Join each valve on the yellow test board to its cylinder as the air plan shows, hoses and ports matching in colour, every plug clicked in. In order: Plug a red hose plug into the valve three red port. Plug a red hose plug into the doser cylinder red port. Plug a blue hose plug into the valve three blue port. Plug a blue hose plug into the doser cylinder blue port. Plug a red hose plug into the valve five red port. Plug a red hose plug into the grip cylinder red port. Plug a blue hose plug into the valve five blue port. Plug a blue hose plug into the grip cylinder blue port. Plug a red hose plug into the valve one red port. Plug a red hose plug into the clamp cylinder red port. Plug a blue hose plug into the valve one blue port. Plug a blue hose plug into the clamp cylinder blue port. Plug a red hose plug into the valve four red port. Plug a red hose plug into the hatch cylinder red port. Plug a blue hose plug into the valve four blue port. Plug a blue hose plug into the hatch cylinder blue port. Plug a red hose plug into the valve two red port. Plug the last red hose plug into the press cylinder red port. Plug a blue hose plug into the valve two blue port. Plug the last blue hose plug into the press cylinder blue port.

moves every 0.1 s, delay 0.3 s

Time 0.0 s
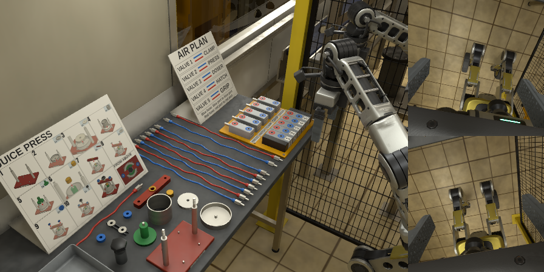C537 R612660531500600500555500583110e675640535 L581660470500600500555500584110e606640412

hold
R500499500 L500499500
R500495500e500495500 L500495500e500495500
R500490500e500489500 L500490500e500489500
R500485500e501484500 L500485500e500484499
R500481500e500481500 L500481500e500481500
R500477500e499480499 L500477500e500479501
R500474500e498478492 L500474500e503478504
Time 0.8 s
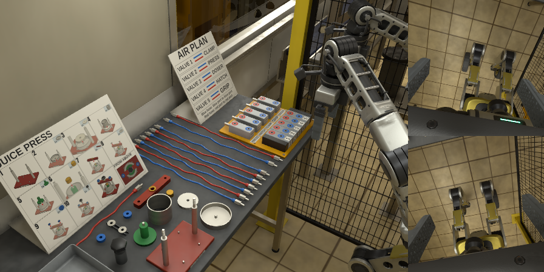C537 R612658531500600500555500583110e675638534 L581658470500600500555500584110e606638412

R500476500e499478493 L500476500e502479503
R500479500e500480499 L500479500e500480500
R500481500e500480501 L500481500e499480499
R500480500e500479499 L500480500e501479500
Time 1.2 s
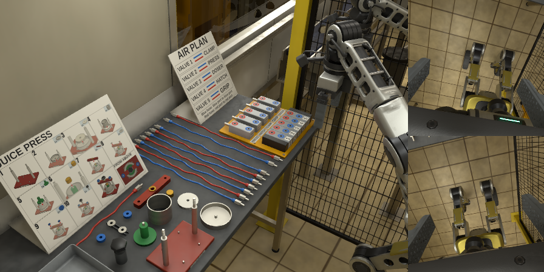C537 R612648531500600500555500583110e675629533 L581648470500600500555500583110e606629412

R500480500e500480502 L500480500e499480499
R500480500e500480502 L500480500e499480499
R500480500e500479498 L500480500e501479500
R500480500e500480499 L500480500e501480500
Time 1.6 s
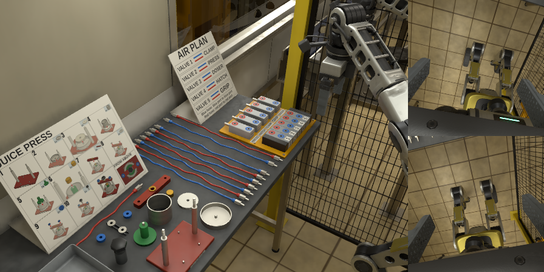C537 R612638531500600500555500583110e675620532 L581639470500600500555500584110e606619413

R500481500e500481502 L500481500e499481499
R500480500e500480500 L500480500e500480500
R500479500e500479498 L500479500e501479501
R500480500e500480502 L500480500e499480499
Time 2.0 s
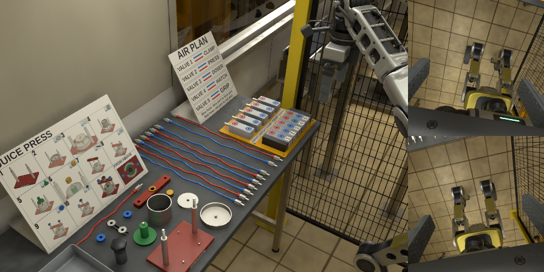C537 R612629531500600500555500583110e675611533 L581630470500600500555500584110e606611413

R500480500e500479500 L500480500e500479500
R499480500e500479500 L500480500e500479500
R500479500e500479500 L500479500e500479500
R500479500e500480501 L500480500e499480500
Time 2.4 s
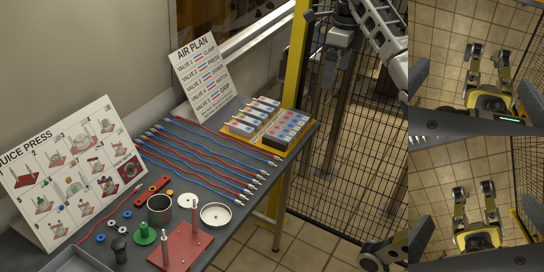C537 R612621531500600500555500583110e675602533 L581621470500600500555500583110e606602413

R500480500e500480501 L500480500e499480500
R500480500e500480501 L500480500e500480500
R500481500e500481503 L500480500e499480499
R500483500e501481505 L500483500e498481498
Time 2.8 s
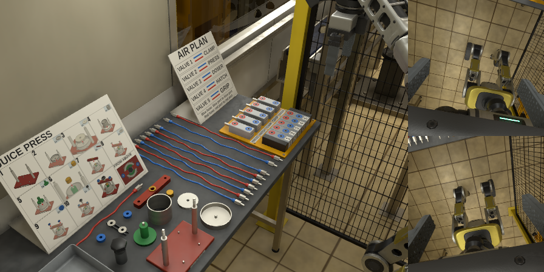C537 R612611531500600500555500583110e675592533 L581612470500600500555500584110e606592413

R500488500e503483505 L500488500e499484496
R500493500e502490502 L500494500e500490498
hold
hold
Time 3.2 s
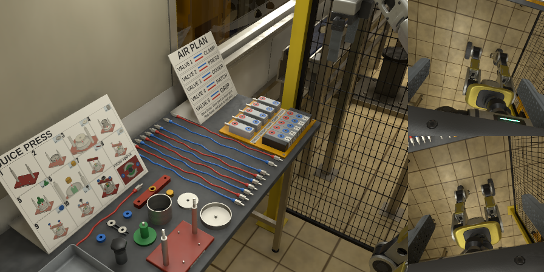C537 R612603531500600500555500583110e675584534 L581603470500600500555500584110e606584412

hold
L500499500
hold
B500500501
B500500507
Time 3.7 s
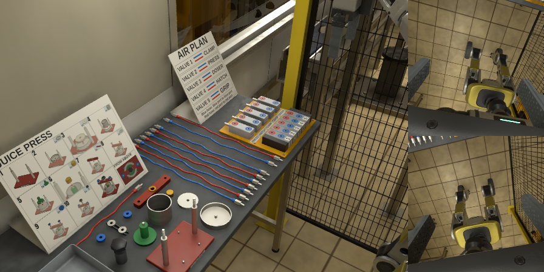C537 R612602531500600500555500583110e675581535 L581602470500600500555500584110e606581411

R500500500 B500500517
B500500528
B500500538
R499500499 B500500547
L500500499 B500500554
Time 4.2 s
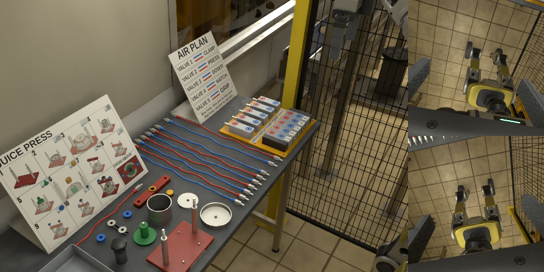C537 R610602530500600500553500585110e674581534 L581602468500600500553500585110e607581410

B500500561
L500499499 B500500567
L500499499 B500500573
B500500576
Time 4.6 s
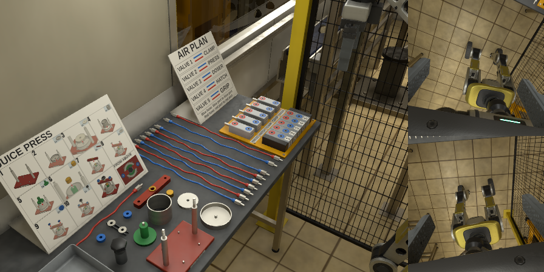C537 R601602519500600500541500591110e663581533 L580602454500600500541500591110e614581400

R500499499 B500500578
B500500579
B500500579
B500500577
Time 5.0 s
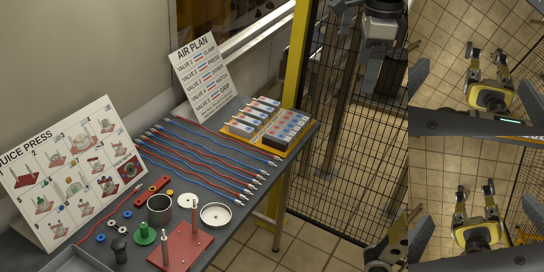C537 R590602500500600500520500598110e647581527 L584602431500600500520500598110e628581386

B500500574
B500500569
B500500564
R500500501 B500500557
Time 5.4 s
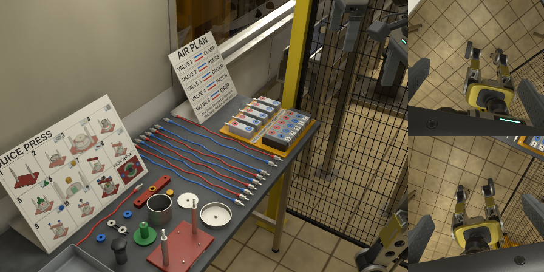C537 R582601477500600500496500600110e631581516 L593602409500600500496500600110e647581376

B500500549
B500500540
B500500532
R500500501 L499500501 B500500522
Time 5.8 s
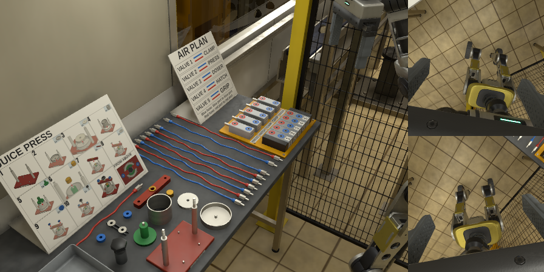C537 R580602457500600500477500597110e621581505 L604602392500600500476500597110e664581371

B500500511
B502500503
B509500498
B519500497
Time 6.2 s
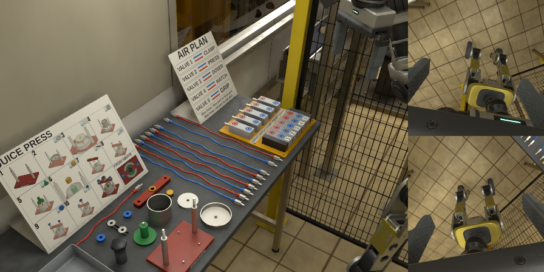C537 R581602447500600500467500594110e616581499 L611602385500600500467500594110e673581369

B530500496
B539500495
R498501500 B547500493
B553499492
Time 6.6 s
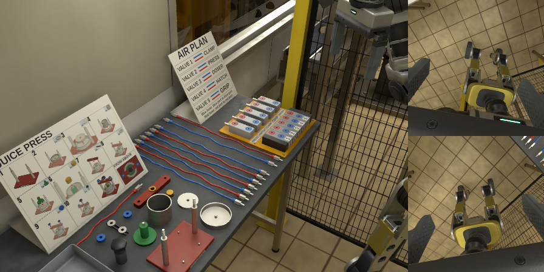C537 R578601446500600500467500594110e613581498 L608601384499600500467500594110e669581368

B559499492
B563500491
B566500491
B567499491
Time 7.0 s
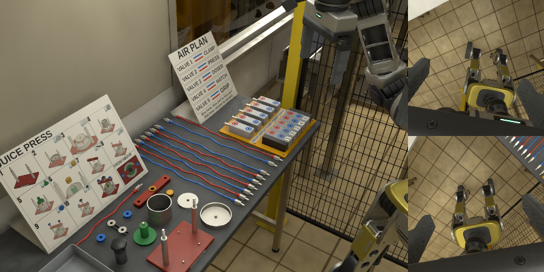C537 R559601441500600500469500595110e595581493 L588602379500600500468500595110e648581362

B567499491
B565499490
R500500500 B561500491
B556500492
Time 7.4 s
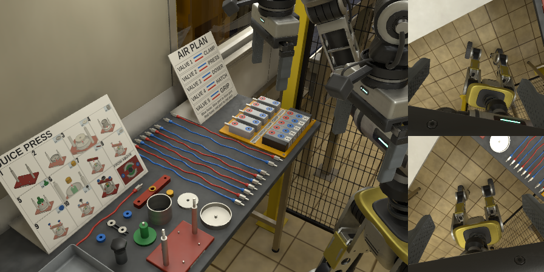C537 R531602435500600500471500596110e569581486 L558602372500600500471500596110e619581354

B550500493
B542499494
B534500495
B525500496
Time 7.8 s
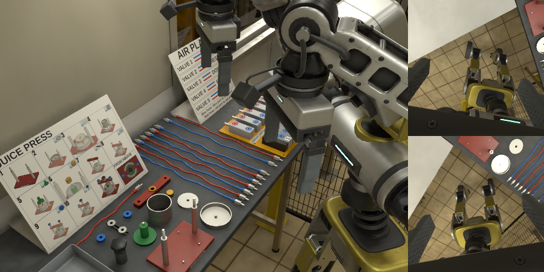C537 R504602431500600500474500597110e544581480 L529602367500600500474500596110e590581347

B515500498
hold
hold
L502499501
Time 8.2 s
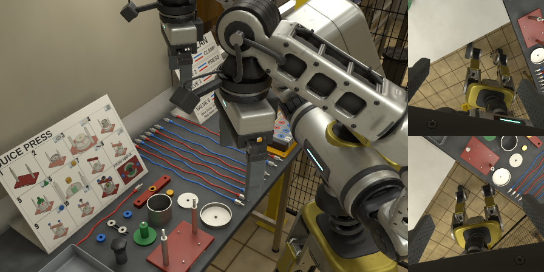C537 R489602428500600500476500597110e529581477 L513602364500600500475500597110e573581343

hold
hold
hold
hold
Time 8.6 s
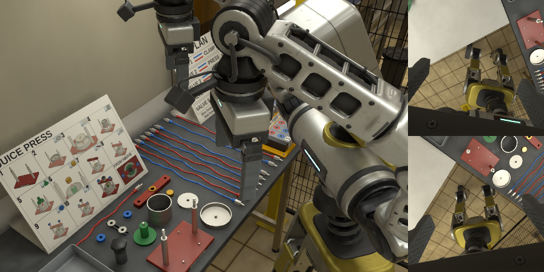C537 R488601428500600500476500597110e528581477 L513602364500600500475500597110e572581343

hold
hold
R492524506499517499500e493503518
R485548512498534497500e485509534
R481558515498540496500e481514537
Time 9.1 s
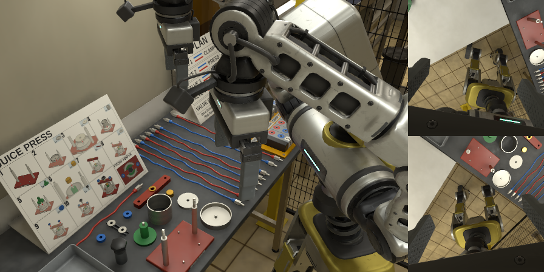C537 R488602428500600500476500597110e528581477 L512602364500600500475500597110e572581343

R481557514498540497500e480517533
R482556512498540498500e480520531
R483556513498540497500e480523529
R482556514497540497500e480526527
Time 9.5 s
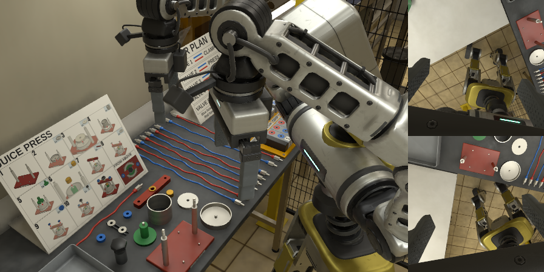C537 R481622433503600497523502597110e523585488 L512602364500600500475500597110e572581343

R482556514497540497500e483525524
R482554514498541498500e485526522
R481551514498542498500e486528521
R481545516497543499500e489528522
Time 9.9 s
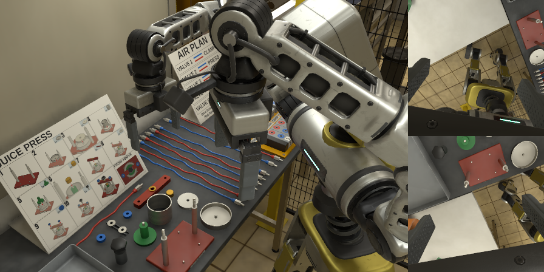C537 R474647439504600491575503566110e514595501 L512602364500600500475500597110e572581343

R481537518496543501500e495523522
R481530518496543502500e498520520
R481525519497543502500e498521518
R480521519497543503500e500518516
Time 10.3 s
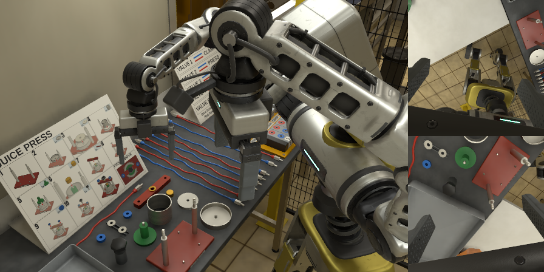C537 R465668446499599486600502508110e508607511 L512602364500600500475500597110e572581343

R480518520497543504500e501515513
R480516520497543504500e501512511
R480515520497543505500e499511507
R480515521497543505500
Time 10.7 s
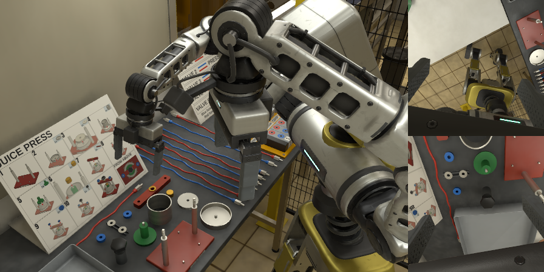C537 R457679454485598486584505446110e507615519 L512602364500600500475500597110e572581343

R481515520497543504500e496510501
R482515520498543505500e494509497
R484516519499543505460e492506492
R488517516501542505460e489509489
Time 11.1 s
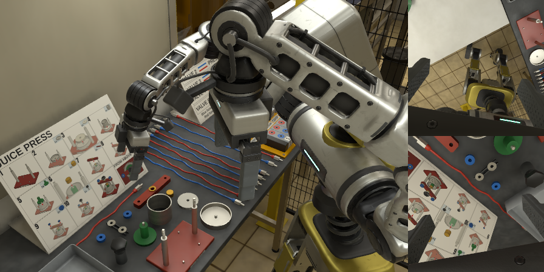C537 R448685463472596496533505406110e507620522 L512602364500600500475500597110e572581343

R491519515503541506460
R493519514504541506460
R495519513505540505471
R498520511507539505500e483514472
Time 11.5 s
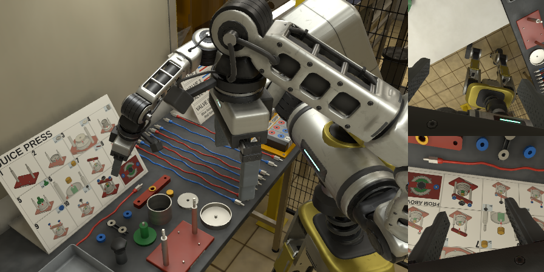C537 R442693471468594515470505405055e503624519 L512602364500600500475500597110e572581343

R500521510508539505500e483519471
R501522510509539504500
R502522510509538504500
R503522509509537504500
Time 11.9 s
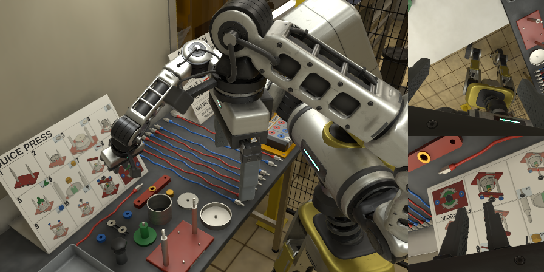C537 R440702476478589541421508440020e497628509 L512602364500600500475500597110e572581343

R502522509509537504500
R502521508508535503500
R502520508508532503500
R501520506507525503500
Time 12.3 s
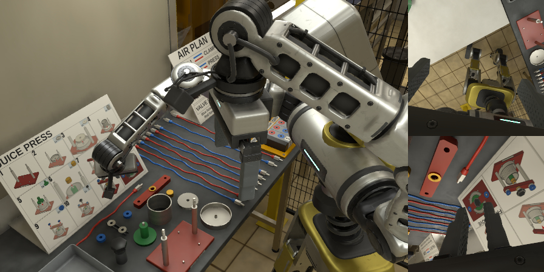C537 R441711481503581558400507494020e490638495 L512602364500600500475500597110e572581343

R500523504504517502500
R500524503503512501500
R500516502502507501500
R500505501
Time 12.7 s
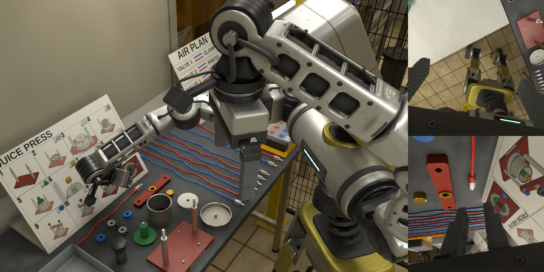C537 R442720484526575561407502538020e489653480 L512602364500600500475500597110e572581343

hold
R499500501
hold
hold
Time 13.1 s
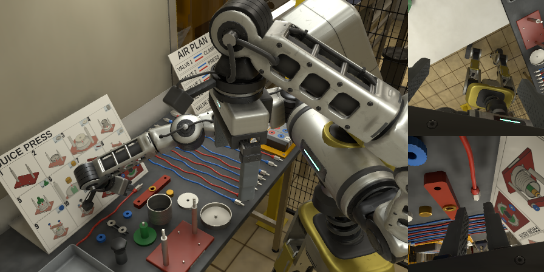C537 R442726484531574560411500546020e491663470 L512602364500600500475500597110e572581343

R503508506
R507515512
R509518515
R508517514500499500500
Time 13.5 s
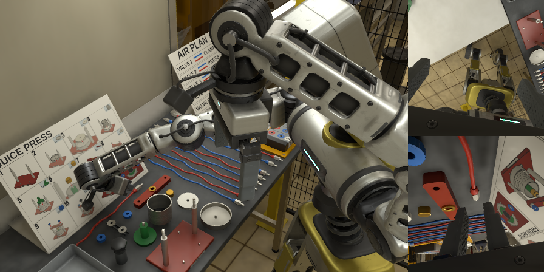C537 R442726484530574560411500545020e491663470 L512602364500600500475500597110e572581343

R506516510
R503513506
R501509503
R500506501
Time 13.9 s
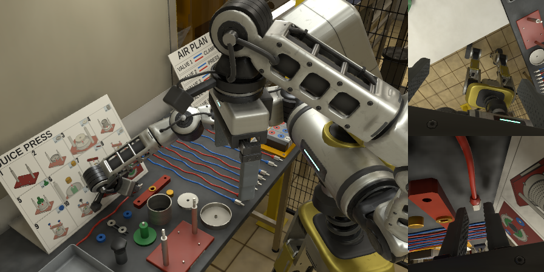C537 R446734491530574560410500545020e490663480 L512602364500600500475500597110e572581343

hold
hold
hold
R500500500500500500480
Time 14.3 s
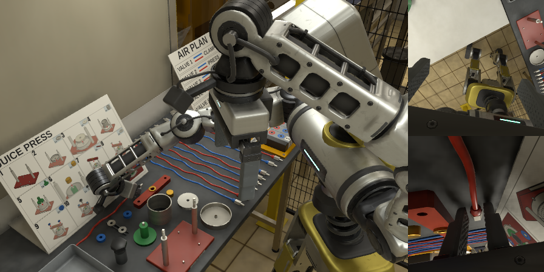C537 R446738492530574560411500545020e491665480 L512602364500600500475500597110e572581343

hold
hold
hold
hold
hold
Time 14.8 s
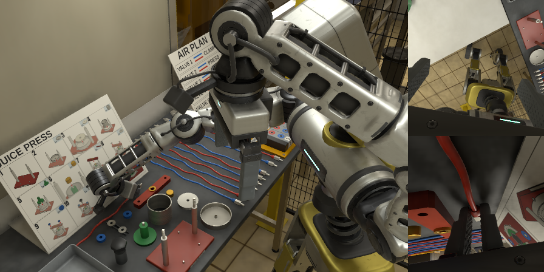C537 R446738492530574560411500545011e491665480 L512602364500600500475500597110e572581343

R500488500
R500474500
R499465501
R498462501500499500500
R493456501502496499500
R488450502504494499500
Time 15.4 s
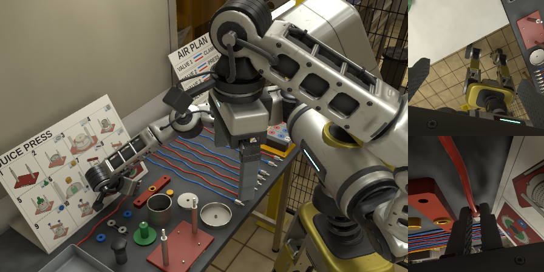C537 R446732492530574560410500544011e490660483 L512602364500600500475500597110e572581343

R486447503506492499500
R485445503507490498500
R484444503506490498500
R484444503506490498500
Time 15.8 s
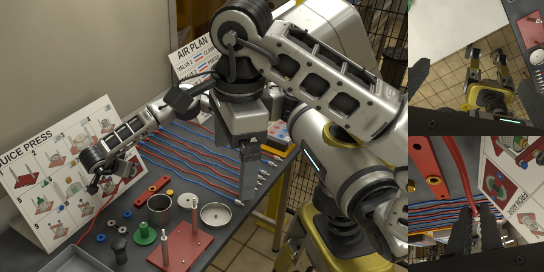C537 R443713492527572564408499540011e489648487 L512602364500600500475500597110e572581343

R484445504507490499500
R484445504507490499500
R484445504506490499500
R484445503506490498500
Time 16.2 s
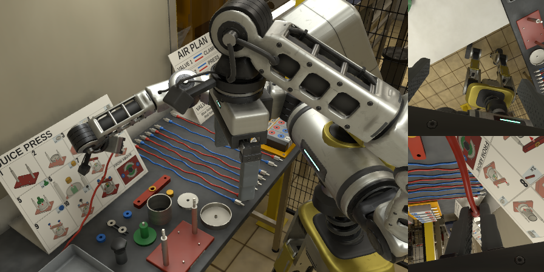C537 R436689494518565573403499525011e489637485 L512602364500600500475500597110e572581343

R483444503506490498500
R484448503506491499500
R491468502504494500500
R497490501502498500500
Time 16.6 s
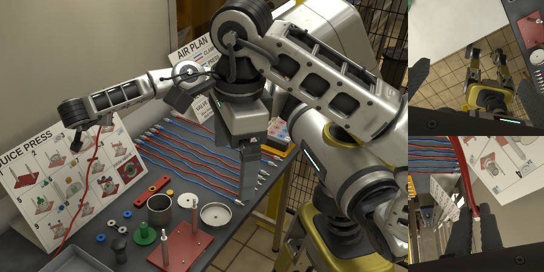C537 R429665495508558581401499510011e491629479 L512602364500600500475500597110e572581343

hold
hold
hold
hold
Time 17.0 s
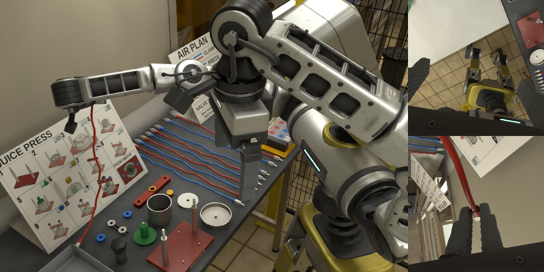C537 R425650496501553585400500502011e492626474 L512602364500600500475500597110e572581343

hold
R500500500
hold
hold
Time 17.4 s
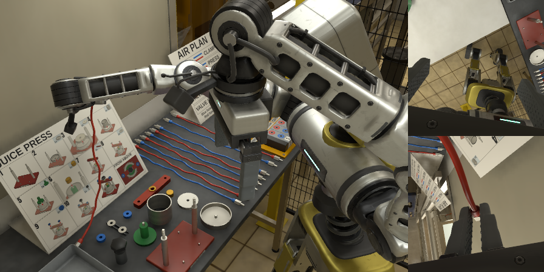C537 R425650496501553585400500502011e492626474 L512602364500600500475500597110e572581343

hold
hold
hold
hold
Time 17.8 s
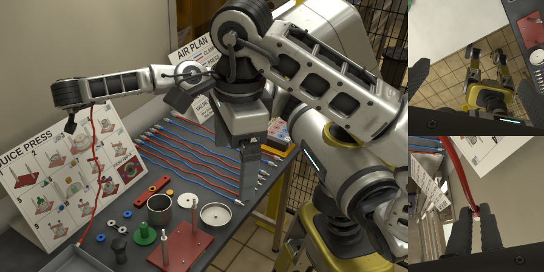C537 R425650496501553585400500502011e492626474 L512602364500600500475500597110e572581343

hold
B498500496
B495500485
B490500472
R501500502 B486501459
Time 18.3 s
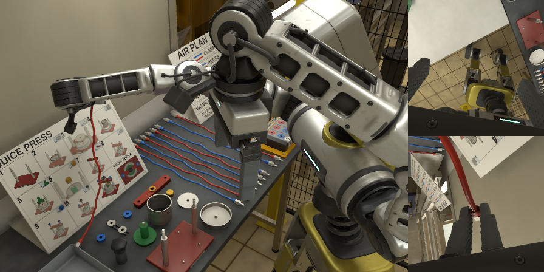C537 R425650496501553585400500502011e492626474 L512602364500600500475500597110e572581343

R502500503 L501499502 B482501448
B479501439
L500500501 B477501432
L500500501 B476502427
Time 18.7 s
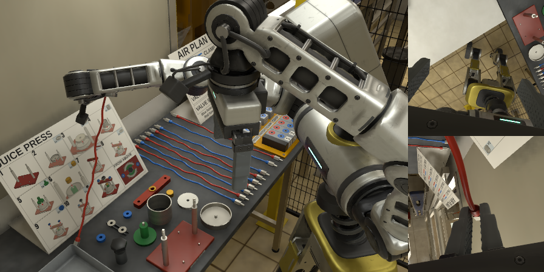C537 R434650510508553584400500509011e499626482 L511602371500600500483500599110e569581345

B475502426
R500499500 B475502427
B476501430
B478501436
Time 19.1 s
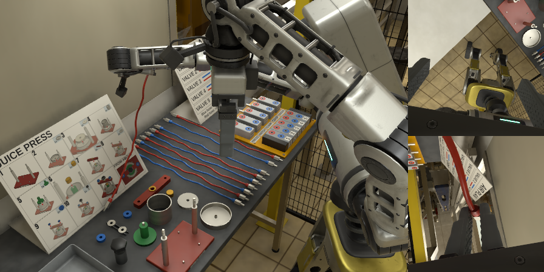C537 R464650541525553581404500529011e522625502 L510602390500600500503500600110e562581353

B481501444
R499500498 B485501454
B489501465
B493500478
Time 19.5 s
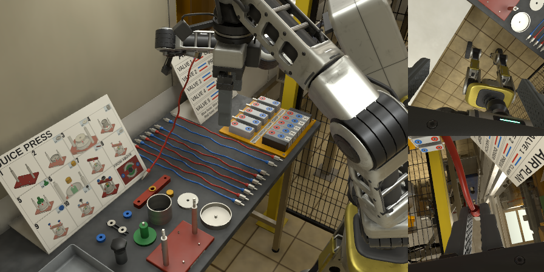C537 R501650567542553574413500549011e549625516 L514602409500600500524500597110e557581362

R499500499 L499500499 B497500491
R498500499
L499501498
hold
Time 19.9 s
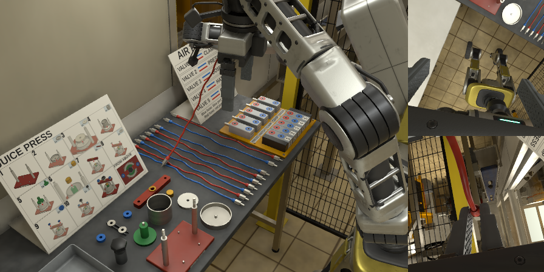C537 R522650577550553569419500558011e564625520 L518602418500600500535500594110e554581367

hold
hold
hold
hold
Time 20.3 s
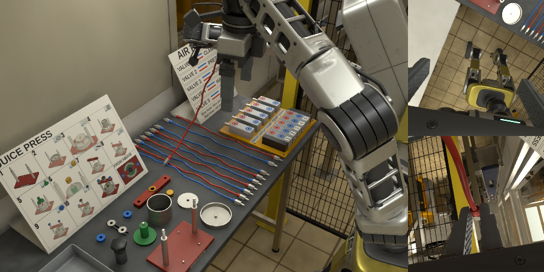C537 R522650576550553569419500559011e564626520 L517602418500600500535500594110e554581366

hold
R500500499500499500500
R500499495499494500500
R500498491498488500500
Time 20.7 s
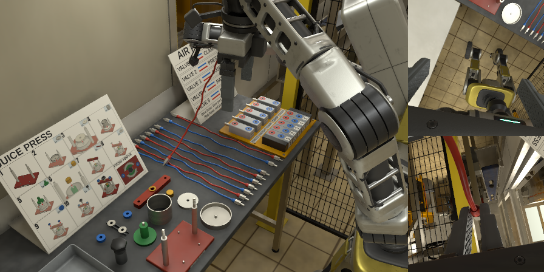C537 R522650576550553569419500559011e564626520 L517602418500600500535500594110e554581366

R500497489497486500500
R500498488496486500500
R499498487496485500500
R499497484496480500500
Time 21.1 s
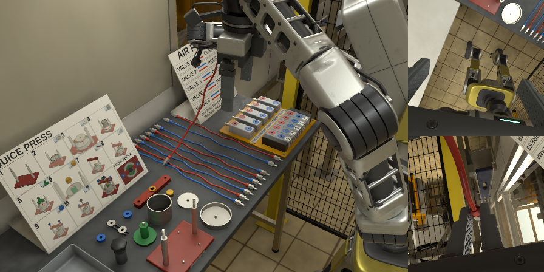C537 R522650574543554573414501551011e569620525 L517602418500600500535500594110e554581366

R499495478495472500500
R500495473493465499500
R501496472492462498500
R500497473493461498500
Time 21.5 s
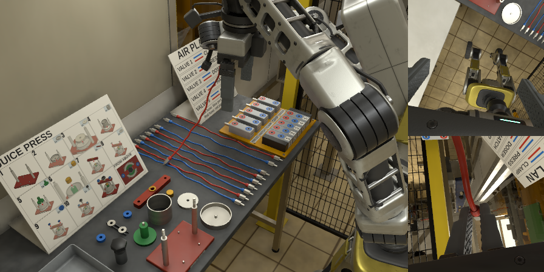C537 R521649568524558578404503527011e580612531 L517602418500600500535500594110e554581366

R501498474494460498500
R503501476494460496500e544510522
R504503479495460495500e542514520
R504504481496460495500
